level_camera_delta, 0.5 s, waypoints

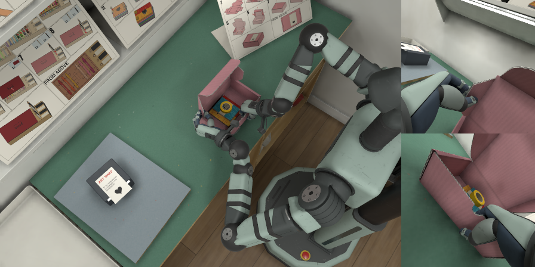R 128 1307 637, -3 100 1, -81 -3 59, 0, tips 13 34 102, 17 43 102, 5 44 102, -10 43 101. L -46 1168 591, -18 19 97, 98 1 18, 0, tips 12 -31 104, 16 -44 105, 4 -44 105, -11 -43 102. Base. Camera 2119, -4 92 40, 100 4 0

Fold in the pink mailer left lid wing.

R504516498499500498500t506533478i500482491m499492496r501496498 L485504487500526497507t500504500i501494501m500495500r500496499 B500500500
